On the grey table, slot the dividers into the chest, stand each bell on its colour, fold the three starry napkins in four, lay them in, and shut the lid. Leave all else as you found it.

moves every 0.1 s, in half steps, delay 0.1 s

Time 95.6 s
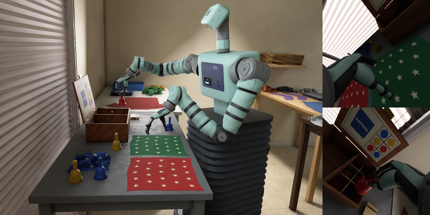C513 R445568616500600500400500494004t513533605i518548604m503550604e502540683 L498597540500600500592500540080t513510603i518411604m503411605e573593516

R504496495
hold
hold
R505498491500504500500
R506500481500510500500
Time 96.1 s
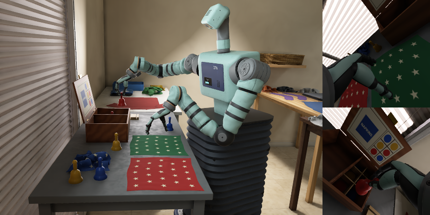C513 R445568615500600500400500493004t513533605i518548604m503550604e501540682 L498597540500600500591500540080t513510603i518411604m503411605e573593516

R507502471500518500500
R509506463500522500500
R510506461500524500500
R512508462500524500500
R509516471500518500500
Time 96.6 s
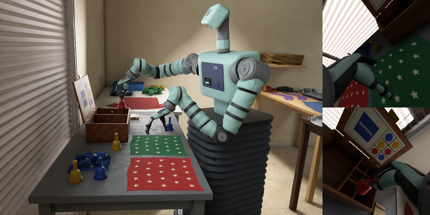C513 R447570607500600500400500510004t513533605i518548604m503550604e494541674 L498598540500600500591500540080t513510603i518411604m503411605e573593516

R507526483
R504534493500502500500
R503538499
R502540501
R504540499
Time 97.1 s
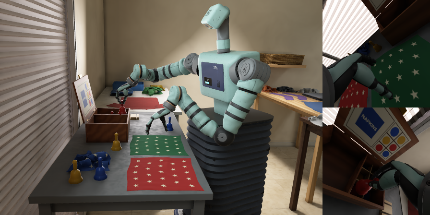C513 R448579603500600500402500518004t513533605i518548604m503550604e492547669 L498597540500600500592500540080t513510603i518411604m503411605e573593517

R504540499
R503540499
R503538499
R503534499
R502526501
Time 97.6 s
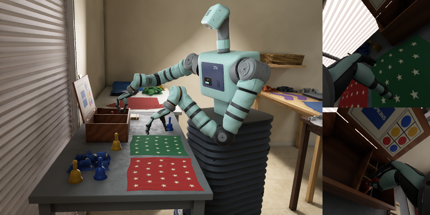C513 R448591603500600500402500518004t513533605i518548604m503550604e495553669 L498597540500600500591500540080t513510603i518411604m503411605e573593516

R503516499
R503506499
hold
hold
hold
